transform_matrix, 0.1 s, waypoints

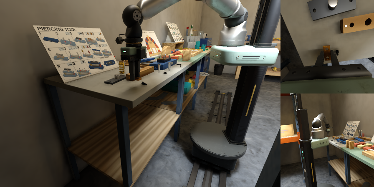R 563 477 867, 0 0 -100, -44 -90 0, 21. Base. Camera 429 1035 1020, 18 -91 -38, -98 -19 -3
matrix: 0.899 -0.437 0.002 0.563 -0.437 -0.899 0.003 0.477 0.001 -0.004 -1.000 0.867; gripper: 0.021
base: 0.000 0.000 0.000

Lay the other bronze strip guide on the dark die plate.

matrix: 0.901 -0.433 0.004 0.545 -0.433 -0.901 -0.001 0.401 0.004 -0.001 -1.000 0.893; gripper: 0.015
base: 0.000 -0.001 0.000
